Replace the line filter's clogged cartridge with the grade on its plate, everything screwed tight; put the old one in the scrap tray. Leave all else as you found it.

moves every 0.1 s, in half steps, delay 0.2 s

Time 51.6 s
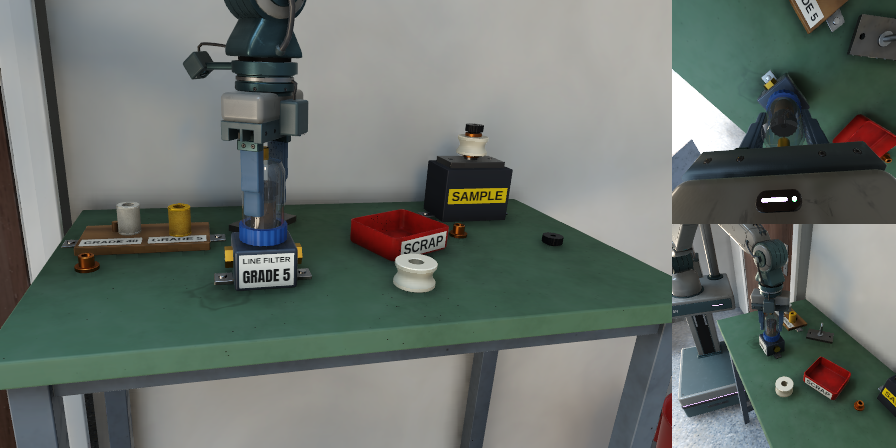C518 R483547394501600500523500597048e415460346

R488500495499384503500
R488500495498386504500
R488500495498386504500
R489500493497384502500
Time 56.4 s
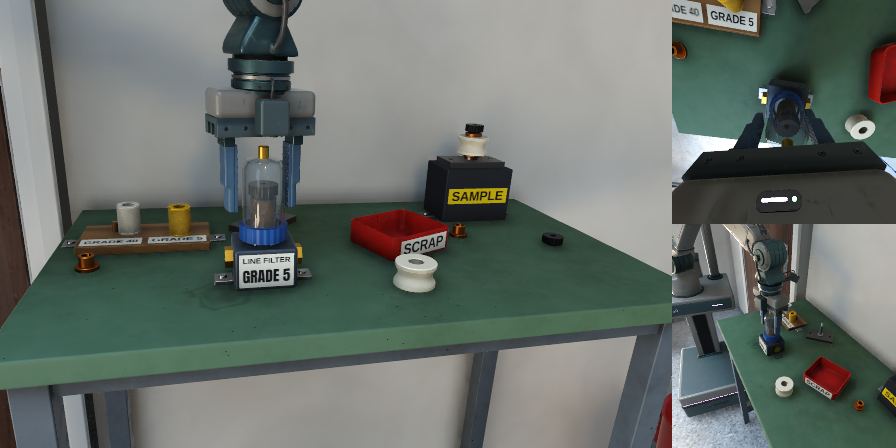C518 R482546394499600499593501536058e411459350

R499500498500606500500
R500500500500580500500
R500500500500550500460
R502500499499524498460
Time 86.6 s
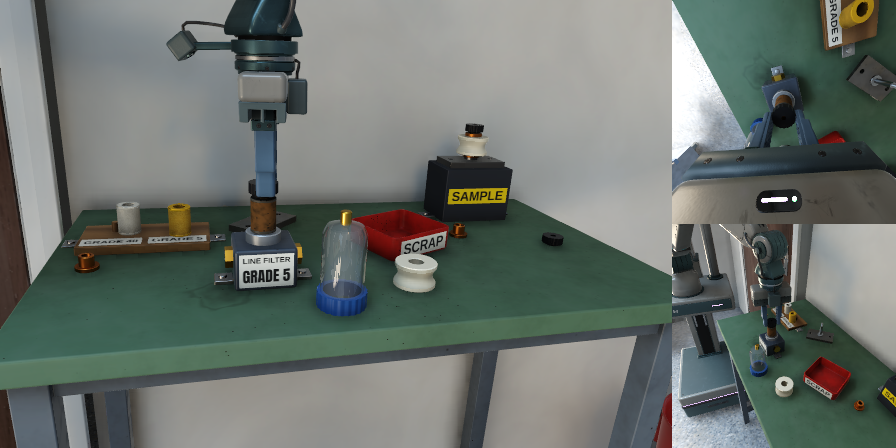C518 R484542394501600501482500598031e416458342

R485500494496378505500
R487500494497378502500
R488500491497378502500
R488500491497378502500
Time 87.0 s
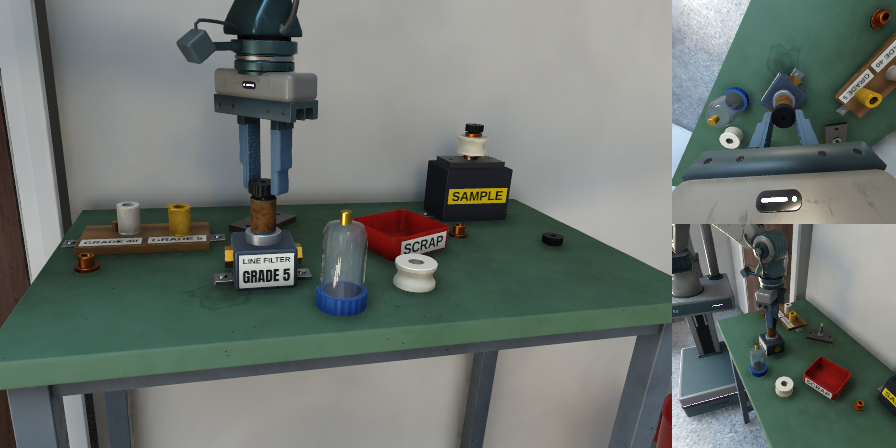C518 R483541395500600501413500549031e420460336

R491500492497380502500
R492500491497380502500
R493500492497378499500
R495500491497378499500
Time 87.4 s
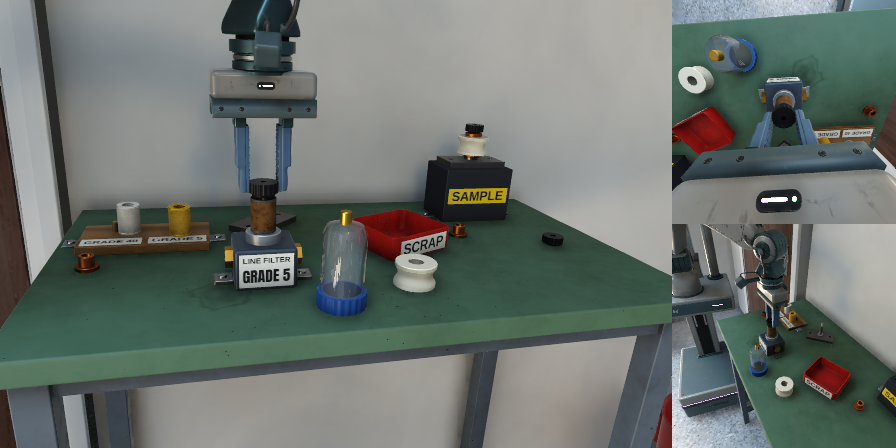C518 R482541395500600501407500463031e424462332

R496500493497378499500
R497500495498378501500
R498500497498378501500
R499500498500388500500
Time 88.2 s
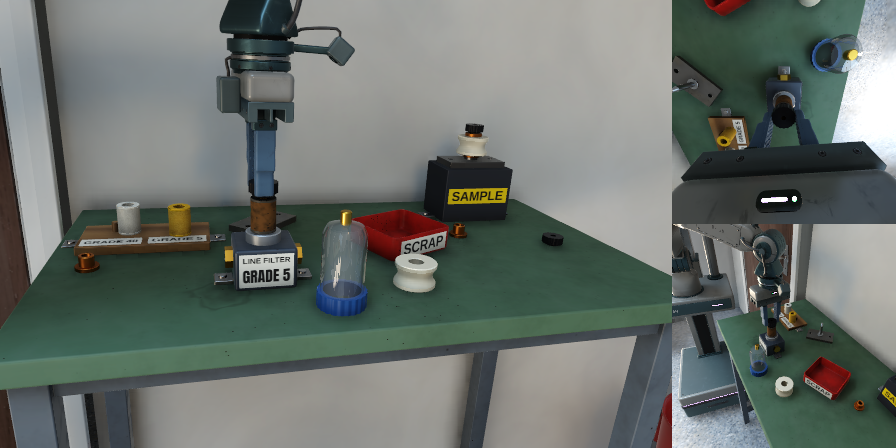C518 R482541393499600500533500406031e432468324

R498500501500502500510
hold
hold
hold
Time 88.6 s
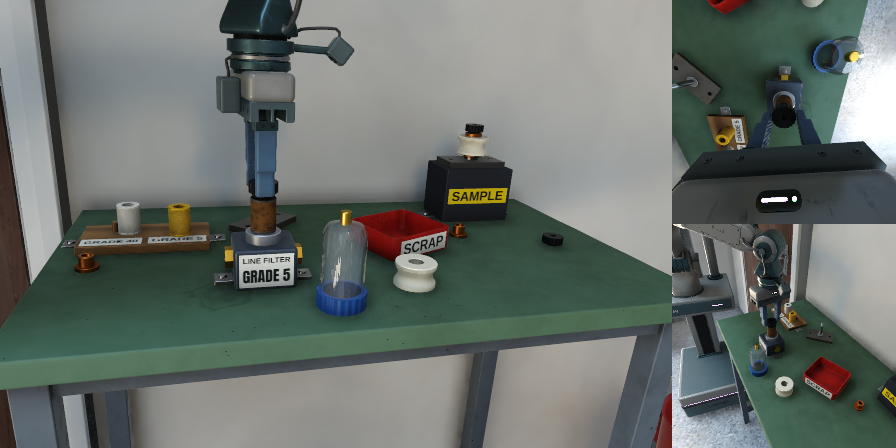C518 R482541394499600500534500406042e432468324

R502500499500508500500
R500500500500548500500e496496505
R500500500499592498500
R499500498497612499500
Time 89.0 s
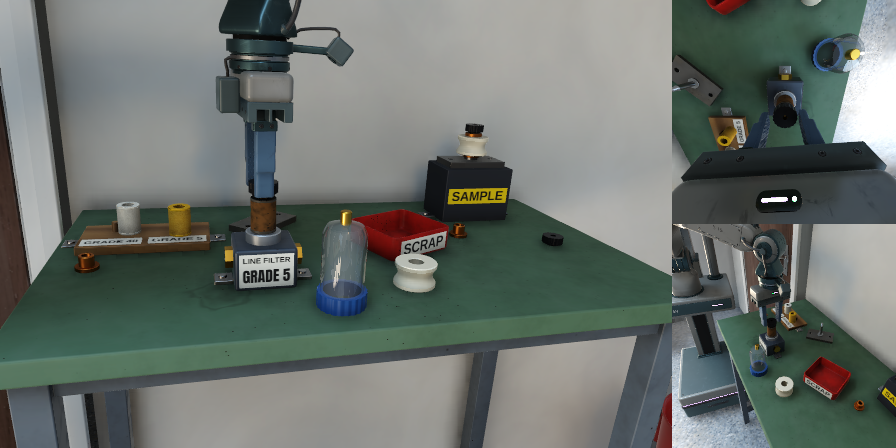C518 R482542394499600500528500404041e432468324

R499498498498616501500
R502498499500618500500
R502500499500618500500
R500500500500618500500
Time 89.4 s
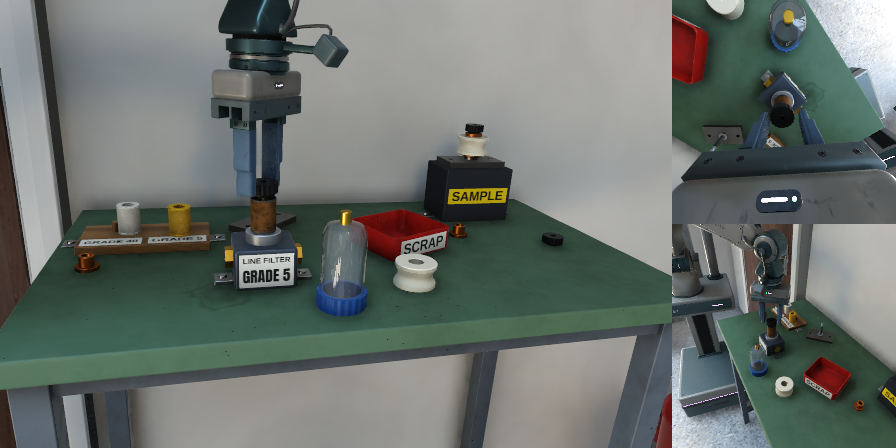C518 R482541394499600499449499414041e428465327

R500500500499618498500
R499500498499616498500
R499500498500616500500
R499500498500618500500e487494517
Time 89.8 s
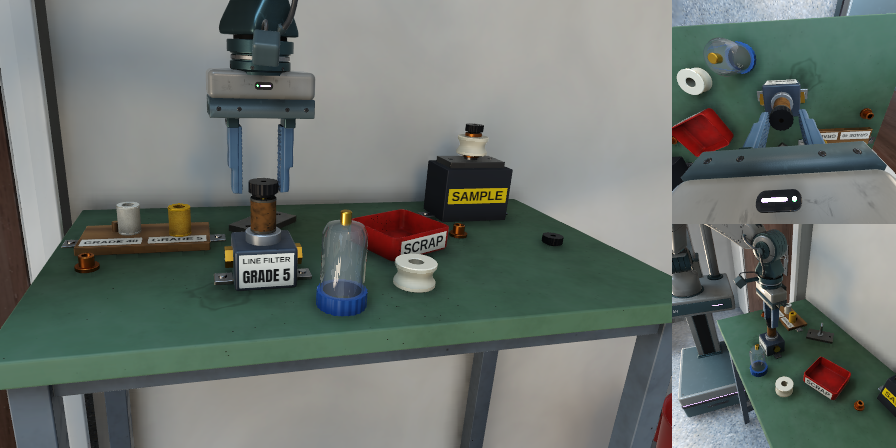C518 R482541394500600500401500483041e424461332

R500498500500618500500
R500500500500618500500
R500500500500618500500
R500500500500616500500
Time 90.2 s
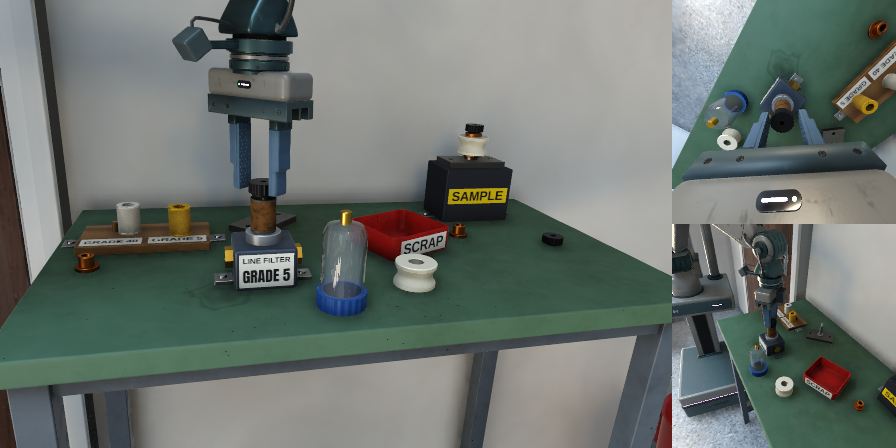C518 R482541394499600500423500564041e420460336

R500498500500616500500
R502500499500618500500
R499500498499618498500
R499500498499618498500
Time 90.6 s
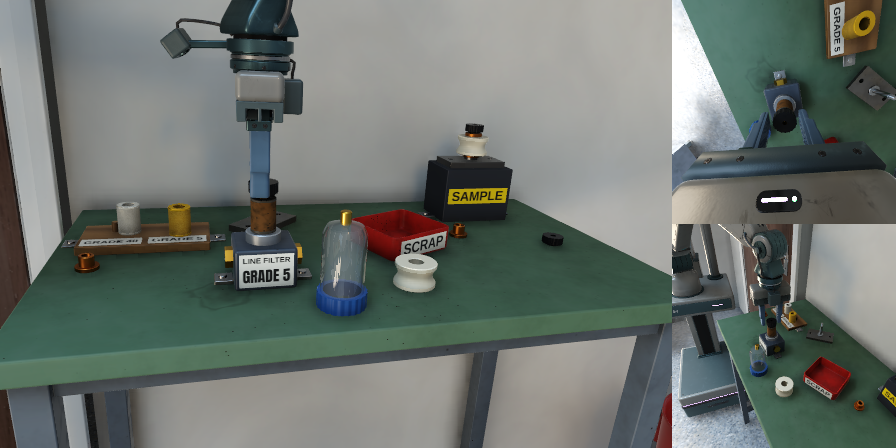C518 R482541394499600500499500600041e416459341

R500500500500618500500
R502500499500616500500
R502500499500616500500
R499500498499618498500
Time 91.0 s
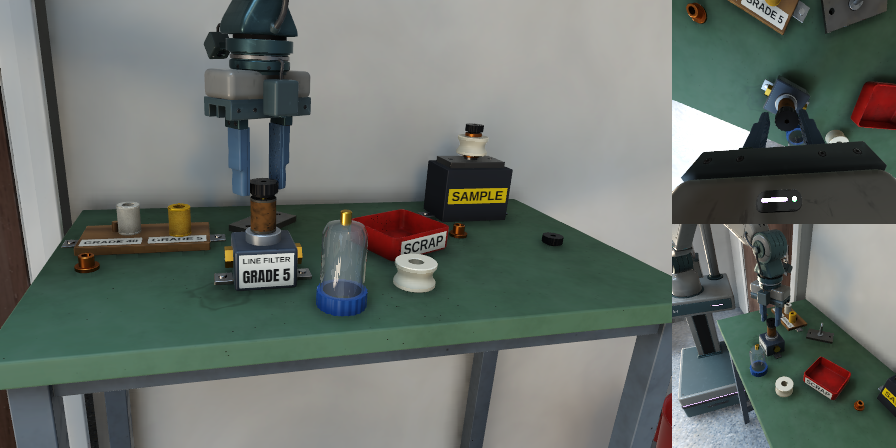C518 R482541394499600500576501565041e413458346

R499500498499618498500
R500500500500618500500
R502500499500612500500
R502500499500584500500
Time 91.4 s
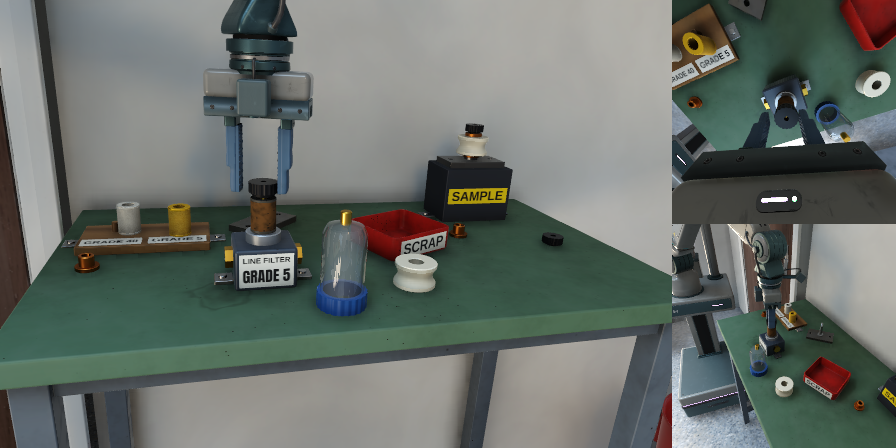C518 R482541394499600500599501485041e409458351

R500498500499550498460
R499498498499522498460e499498498
R499500498500506500460
hold
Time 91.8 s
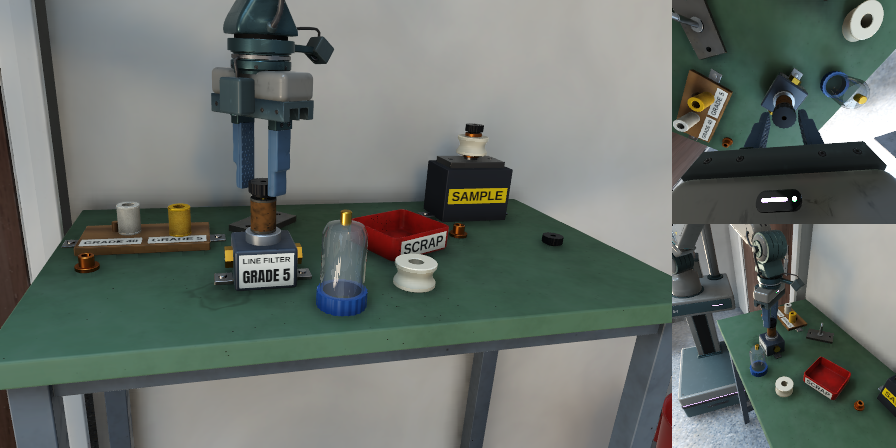C518 R482541394500600499577500437032e407459354

R497500499500500500500
hold
hold
R497500499500450500500
R498500501501400502500
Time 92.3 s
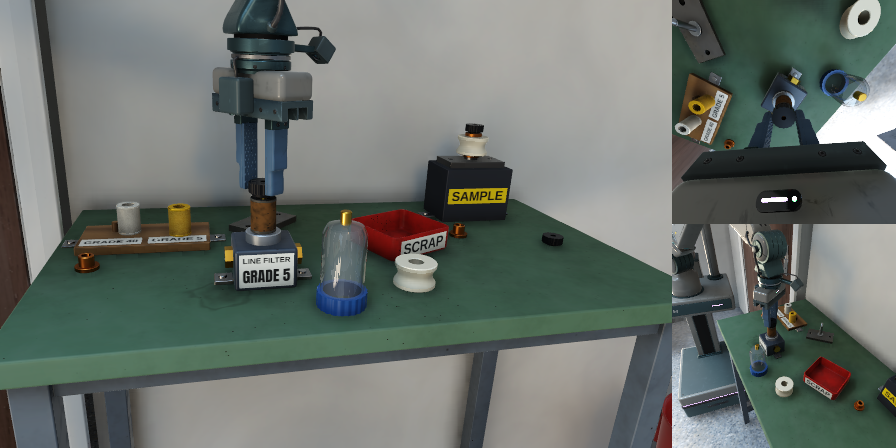C518 R482541394500600500576500435032e407459354

R498500501501380502500
R497500502499378503500
R494500501499376503500
R494500501499376503500
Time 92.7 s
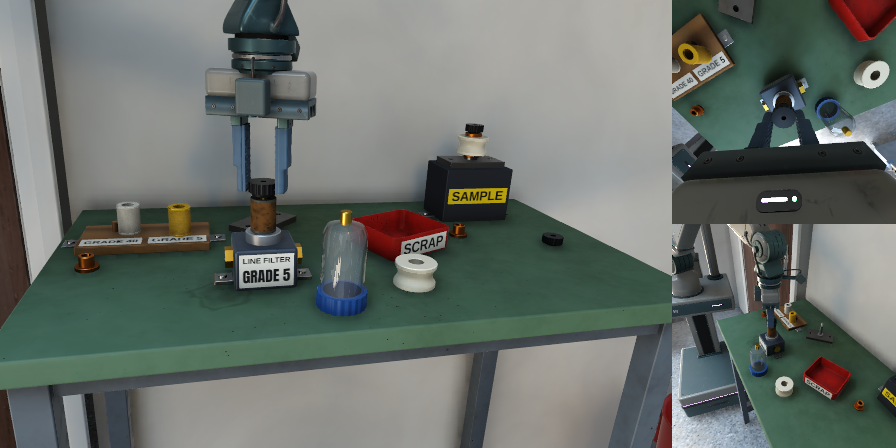C518 R483541393500600500600500497032e409458350

R492500502499378503500
R489500501499378503500
R488500500500376504500
R488500500498376505500
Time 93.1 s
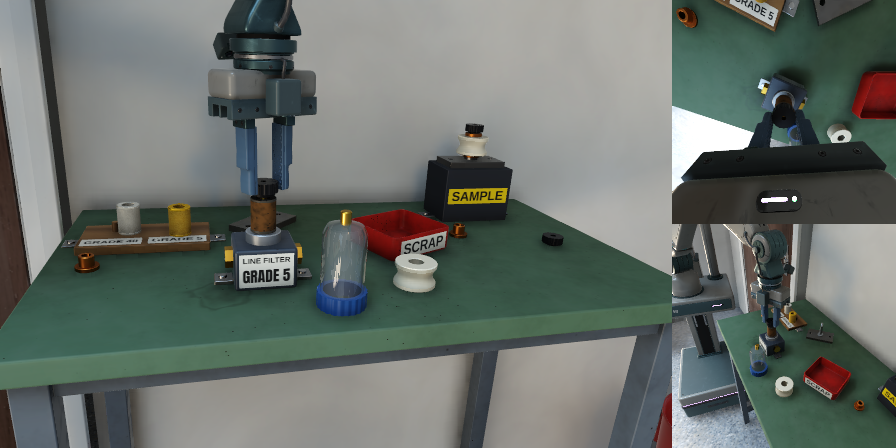C518 R483541394501600500566500575032e413458346

R487500498498376504500
R486502496498376504500
R486502496498378504500
R485502494496378505500
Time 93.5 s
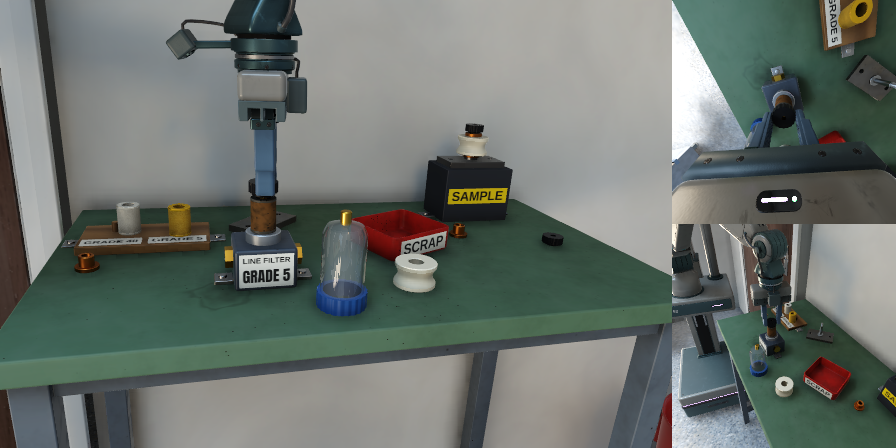C518 R484541394501600501483500599032e416458341

R485502494496376505500
R487500494498376504500
R489500493498378504500
R489500493497378502500
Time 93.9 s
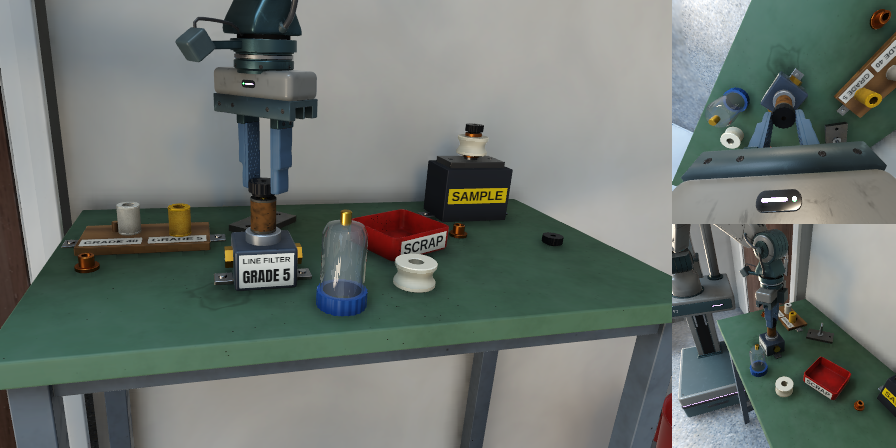C518 R483541395501600501413500549032e420460337

R491500492497378502500
R491500492497378502500e524514473
R493500492498378501500
R494500494498378501500
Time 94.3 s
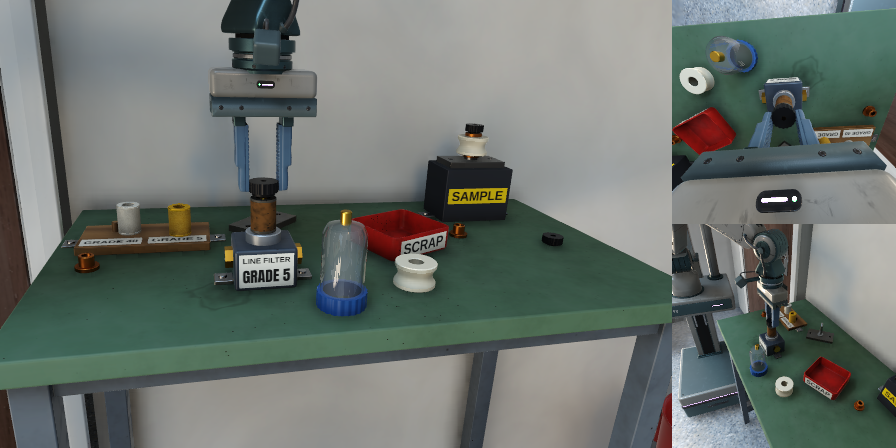C518 R482541395500600500407500464032e423461332

R494500494498378501500
R495500496498376501500
R496500498498376501500
R497500499498386501500
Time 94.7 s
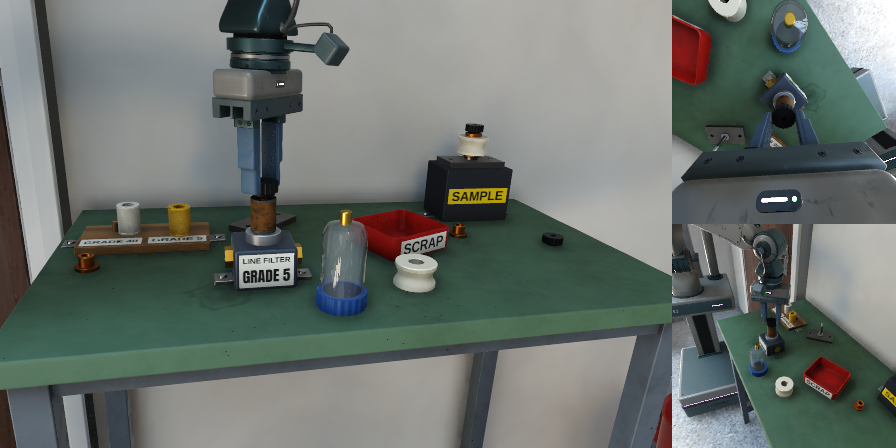C518 R482541394500600500469500405032e428465327

R497500499498426501500
hold
hold
hold
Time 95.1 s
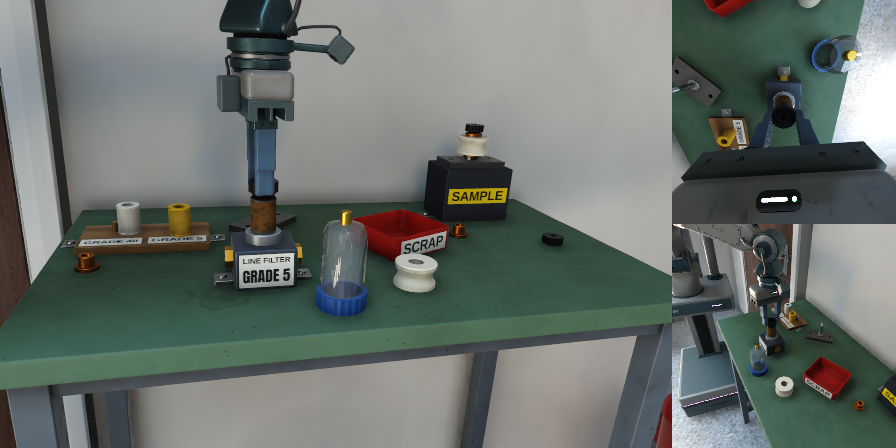C518 R482541393500600500533500406032e432468324

R497500502498498501510
hold
hold
hold
R501500497500526500500
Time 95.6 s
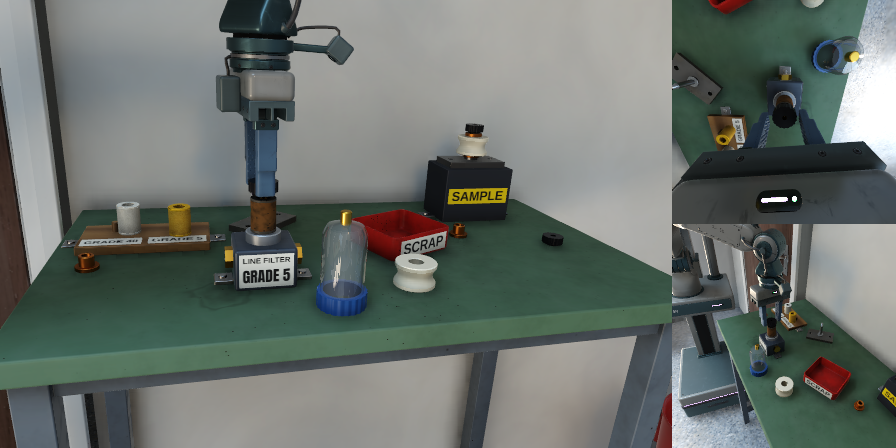C518 R482541394499600500534500406042e432468324

R501500497500570500500
R499500498500600500500
R502500499500610500500
R502500499500612500500
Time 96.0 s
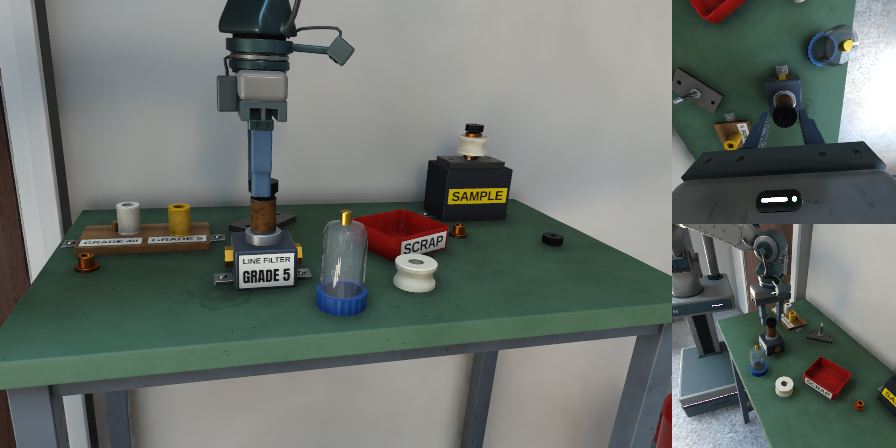C518 R482541394499600499512500401042e431467325

R500498500500614500500e484486516
R499498498499614498500
R501500497497612499500
R500500500500612500500
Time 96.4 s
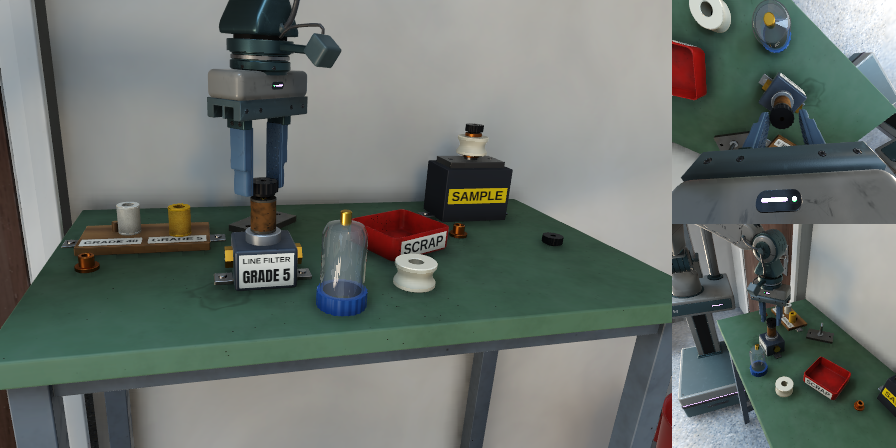C518 R482541394499600500435499424042e427463329

R501500502500612500500
R499500498500612500500
R500500500500612500500
R500498500500596500500
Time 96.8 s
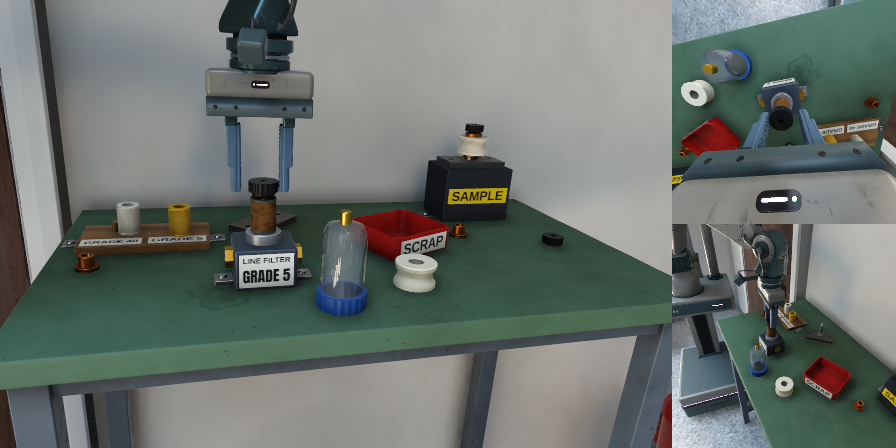C518 R482541394499600500400499496042e423461333

R500498500500566500500
R499500498500534500460
R500500500500512500460
R497500502500502500468
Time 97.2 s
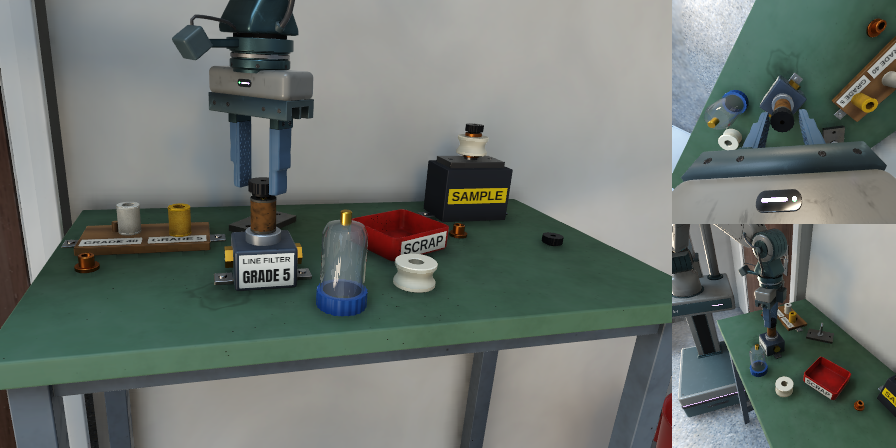C518 R482541394499600500420499560042e420459337

hold
hold
hold
R497498502500450500500
R497496502501402502500
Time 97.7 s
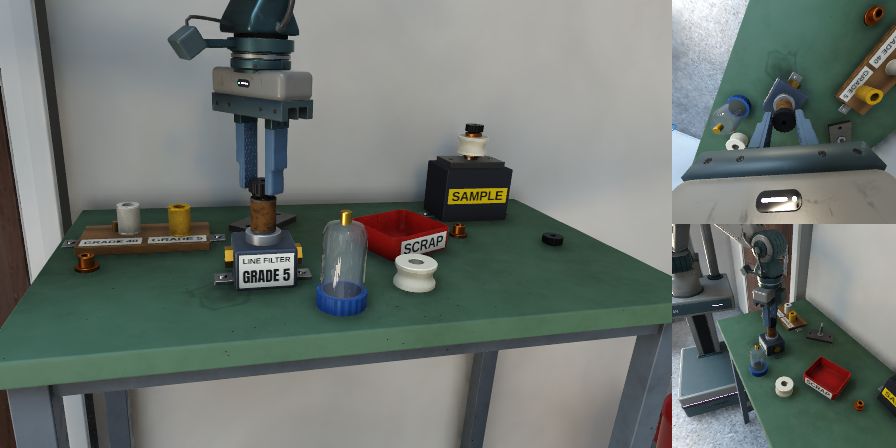C518 R482541393500600500424500565032e419459337

R497496502501382502500
R495496503500380500500e523512476
R493496504501378502500
R491496505501378502500
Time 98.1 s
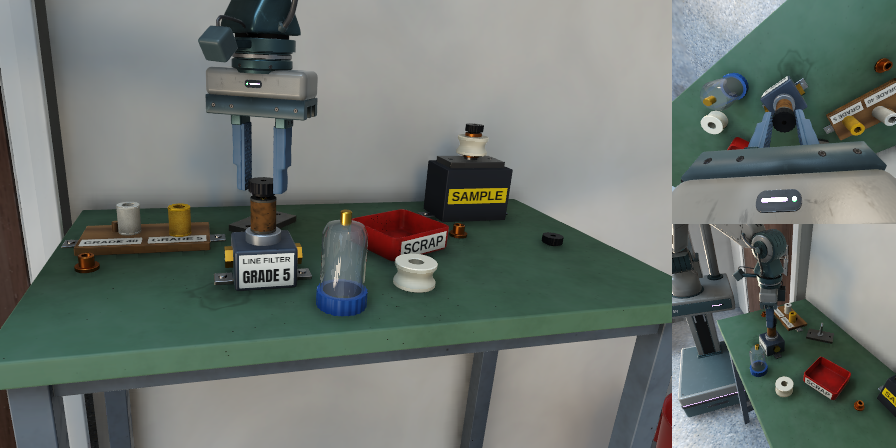C518 R483541393500600500401500516032e422460334

R491496505501378502500
R489496504499378503500
R488496502499376503500
R486496503499376503500
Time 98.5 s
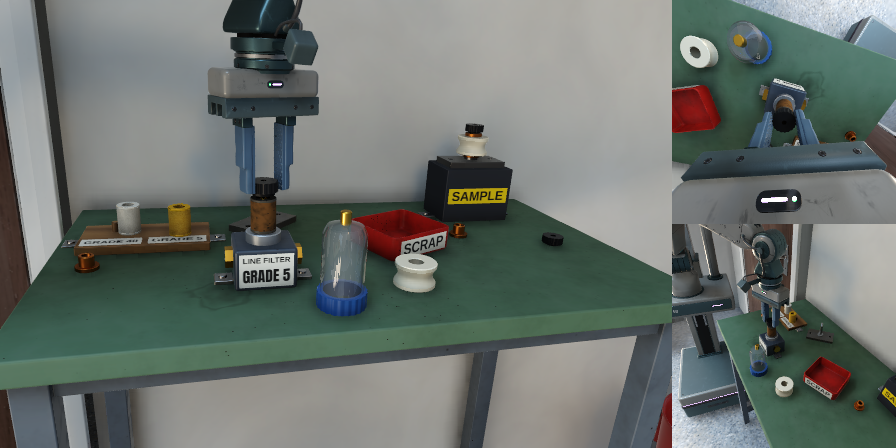C518 R483541393500600500424500435032e426463329

R485496502499378503500
R484496500500386504500
R486496499500426504500
hold
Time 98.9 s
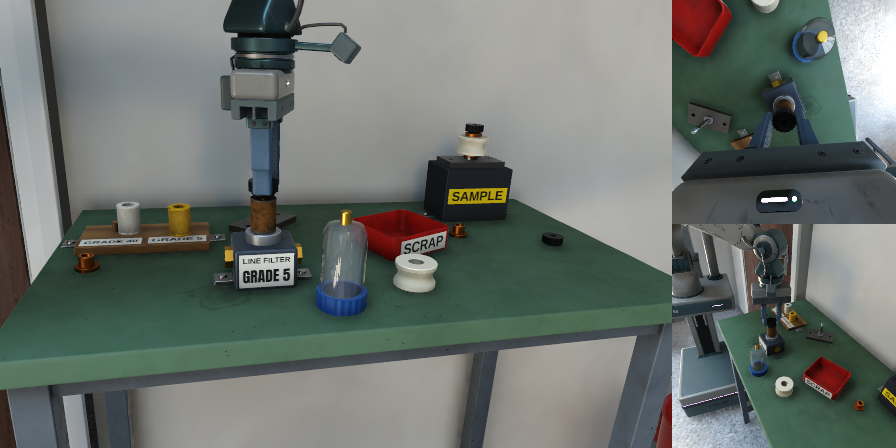C518 R484541394501600500502500400032e430466325

hold
hold
R497498499500500500500
hold
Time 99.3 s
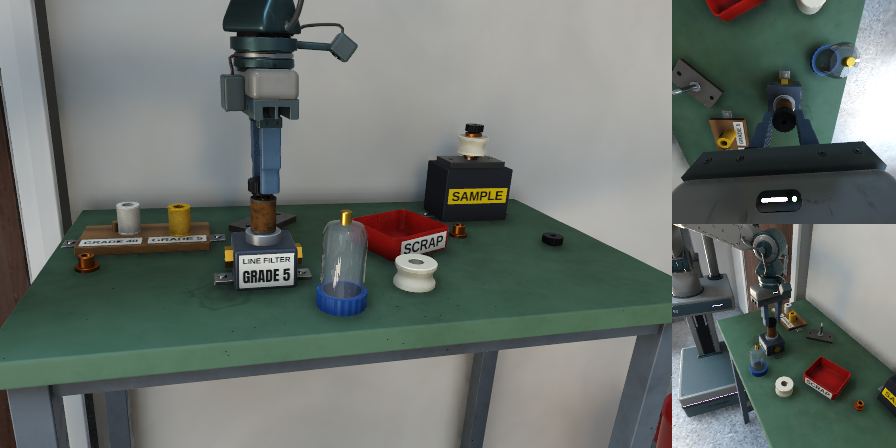C518 R483541394501600500533500406032e431467324

hold
hold
R500500500500500500500
hold
hold
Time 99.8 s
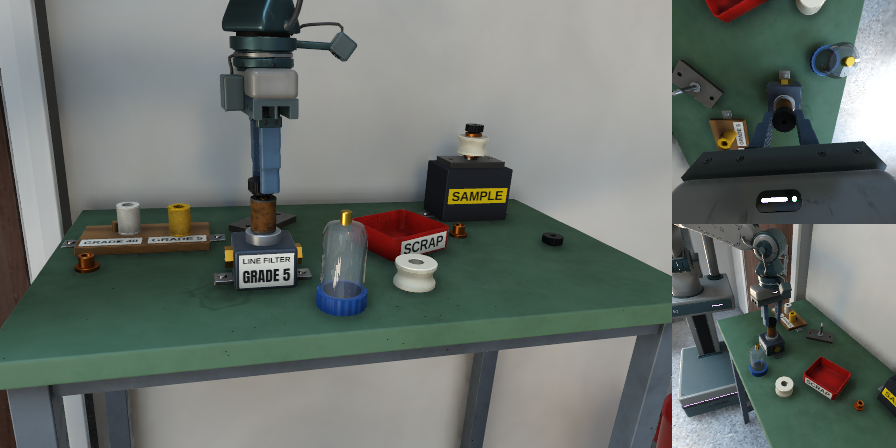C518 R484541394501600500533500405032e431468324

hold
R499498498
R499498498500500500510
hold
hold
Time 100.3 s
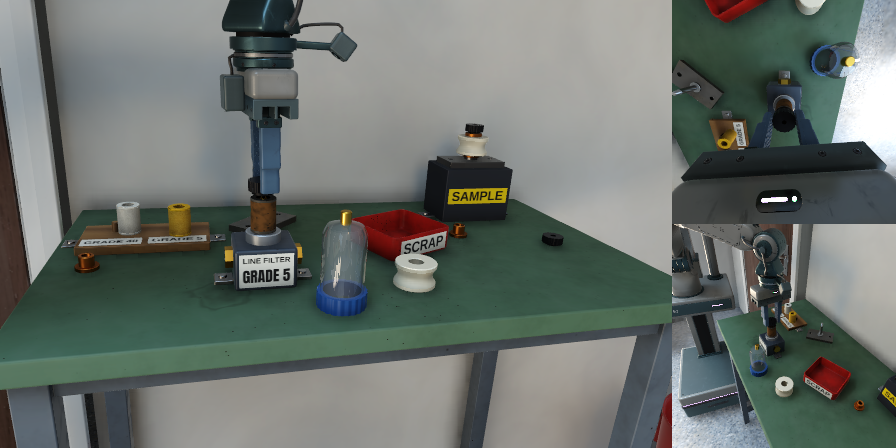C518 R484541394502600500532500405032e431468324

hold
R497502499499522503500
R490502499498564505500
R490502499499598503500
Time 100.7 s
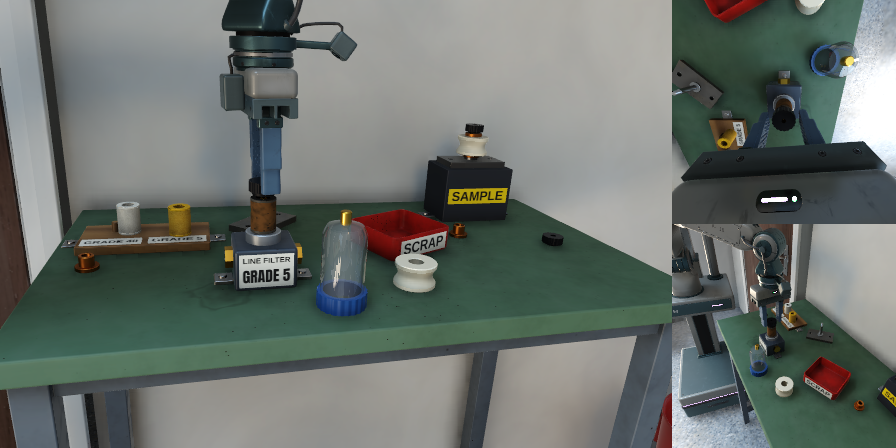C518 R483541394501600500531500405042e431468324

R495500498500610500500
R499500498500612500500
R500500500500614500500
R500500500500614500500
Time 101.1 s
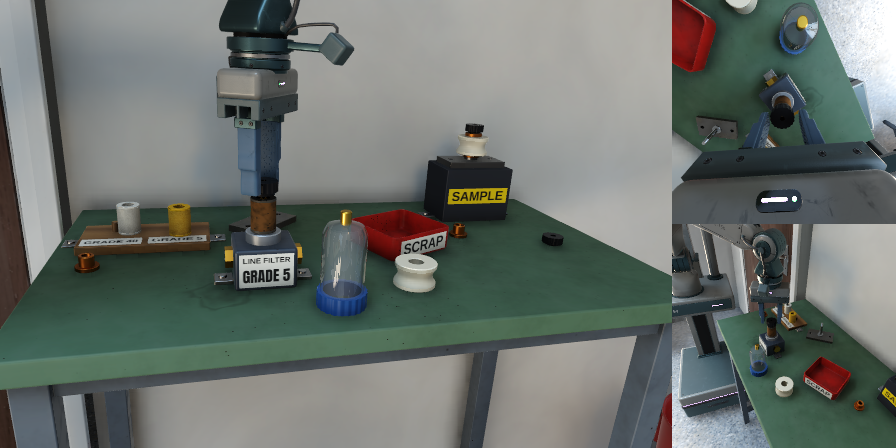C518 R482541393499600500462500407042e428465327

R499500498500612500500
R499500498498612501500
R500500500498612501500
R500500500500612500500
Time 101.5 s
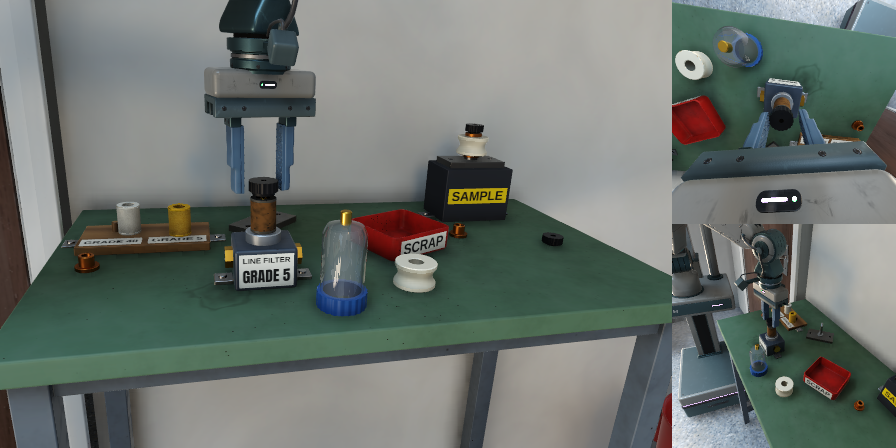C518 R482541393499600500406499466042e424462331

R501500497499612498500
R501498497499596498500
R500500500500566500500
R500500500500534500460
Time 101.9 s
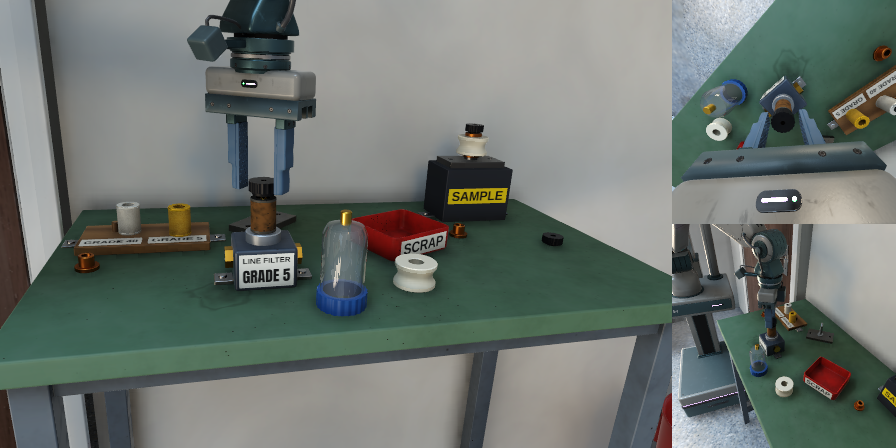C518 R482541393499600499411500545042e420460336

R500500500500512500460
R500500500500502500465
R500500500500500500500
R498500501
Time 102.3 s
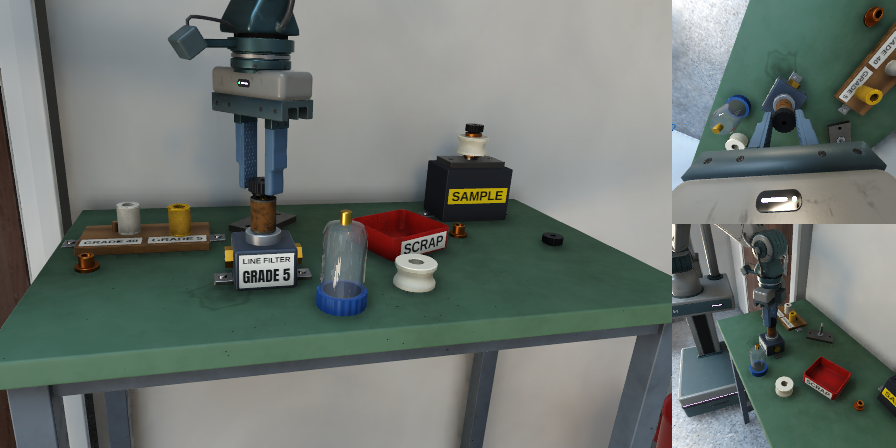C518 R482541393499600500424500565032e419459338

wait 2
R498496501500450500500
R498494501501402502500e519508477
R498496504501382502500
R498498504501382502500
R496498505501380502500
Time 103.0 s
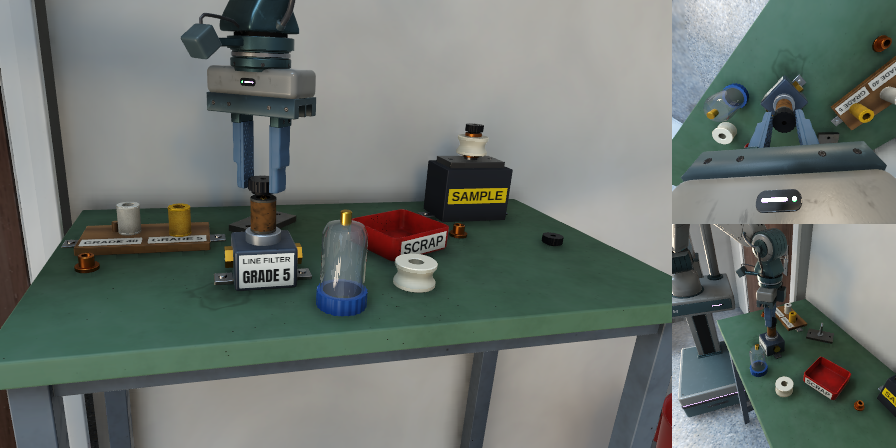C518 R482541393500600499406500535032e420460335

R494500506501380502500
R491500505501380502500
R491500505501380502500
R489498504500378504500
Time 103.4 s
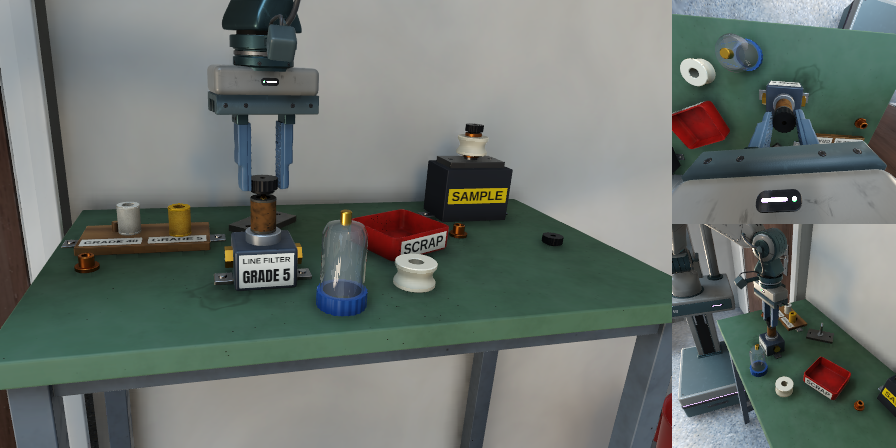C518 R483540393500600499412500452032e424462331

R489498504500378504500
R488500502500380504500
R487500501500388504500e524520477
R488500500500428504500e518516483
